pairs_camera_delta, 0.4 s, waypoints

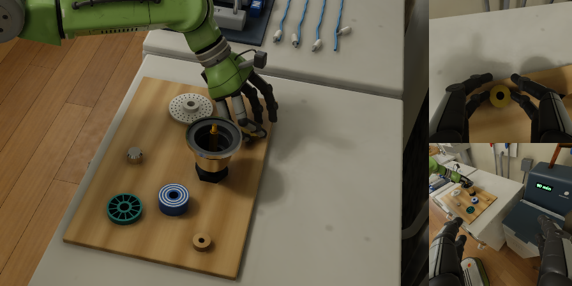R -257 159 585, 64 16 75, 44 71 -54, 126, tips 18 -74 147, 18 74 147, -18 74 147, -18 -74 147. L 82 -33 1118, 51 77 38, -45 62 -64, 30, tips 18 25 146, 18 -21 146, -18 -26 147, -18 26 147. Base. Camera 807, 5 -70 -71

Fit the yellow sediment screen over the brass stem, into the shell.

R: position x=+0 y=+0 z=+0 | L: position x=+0 y=-3 z=-3 grip=-18 thumb thumb_x=+0 thumb_y=-8 thumb_z=-2 index index_x=+0 index_y=+10 index_z=-3 middle middle_x=+0 middle_y=+16 middle_z=-5 ring ring_x=+0 ring_y=-15 ring_z=-5 | base forward=+0 left=+0 turn_left=+0.0
